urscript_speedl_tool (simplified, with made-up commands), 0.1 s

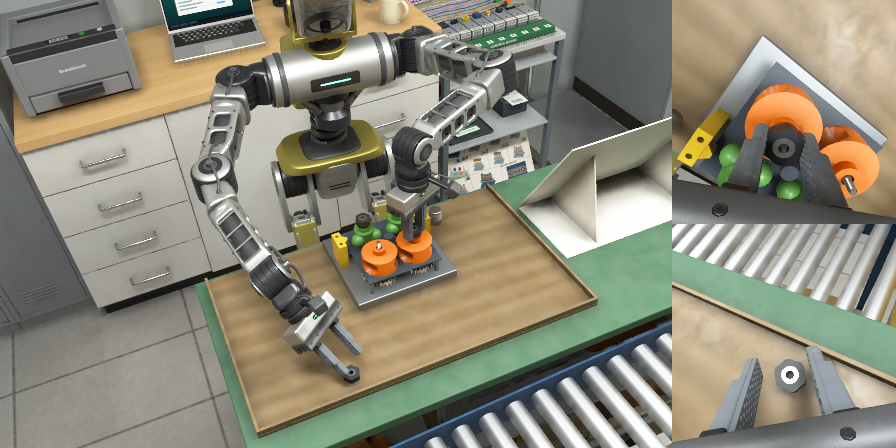R -71 998 752, 60 72 -35, -51 0 -86, 41. L 74 930 1016, 0 100 0, -69 0 -72, 29. Base. Camera 1065, -6 66 75, 100 9 0

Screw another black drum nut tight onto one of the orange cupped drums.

right: speedl(in_tool([0.000, 0.000, 0.000, 0.00, 0.00, 0.00]), a=5)
right: rq_move(161)
left: speedl(in_tool([0.003, 0.002, 0.002, 0.00, 0.00, 2.06]), a=5)
left: rq_move(214)
set_base([0.000, 0.000, 0.00])
